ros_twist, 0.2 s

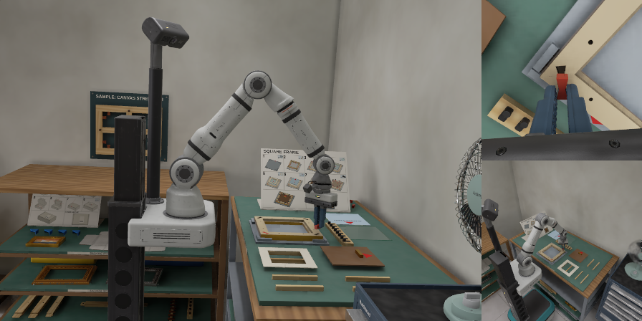R 555 -49 84, 1 -1 -100, -71 71 -1, 10. Base. Camera 115 -1639 567, 8 98 -16, 100 -8 5

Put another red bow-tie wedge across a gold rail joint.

twist: {linear: {x: -0.003, y: -0.004, z: -0.022}, angular: {x: 0.04, y: -0.02, z: 0.15}}
gripper: {position: 0.000}
cmd_vel: {linear: {x: 0.000, y: 0.000}, angular: {z: 0.00}}
